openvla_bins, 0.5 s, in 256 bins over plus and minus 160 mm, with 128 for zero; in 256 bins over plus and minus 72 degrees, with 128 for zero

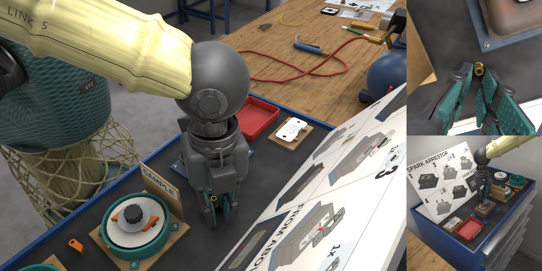R 22 112 487, 6 74 67, 97 -20 13, 17. Camera 438, -5 -74 -67

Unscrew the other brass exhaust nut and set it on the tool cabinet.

127 115 117 128 129 129 44
